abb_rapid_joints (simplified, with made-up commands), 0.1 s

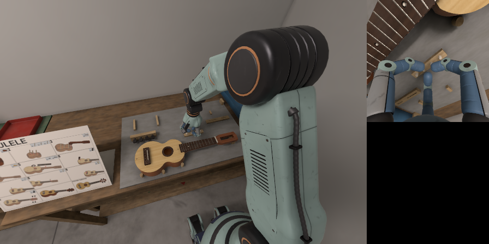R joints -5 24 108 -2 39 -11, 451 35 67, 0 -1 -100, 96 29 0, 14, tips 0 -16 132, 13 8 132, -13 8 132. Torso joints 263. Base. Camera 48 190 667, 62 -16 -77, -26 -97 0
MoveAbsJ [-4.5,24.1,108.3,-1.9,39.2,-11.2], v10, fine, tool0;
g_MoveTo 14.5;
Set_thumb [0.0,-15.7,132.3];
Set_index [12.6,7.8,132.1];
Set_middle [-13.1,7.6,132.5];
Set_torso [262.7];
Set_base [0.0,0.0,0.0];

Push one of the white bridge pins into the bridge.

MoveAbsJ [-6.3,27.0,104.9,-1.5,39.5,4.1], v200, fine, tool0;
g_MoveTo 14.4;
Set_thumb [0.0,-15.6,132.3];
Set_index [12.8,7.8,132.2];
Set_middle [-13.4,8.3,133.2];
Set_base [0.0,-0.2,0.0];
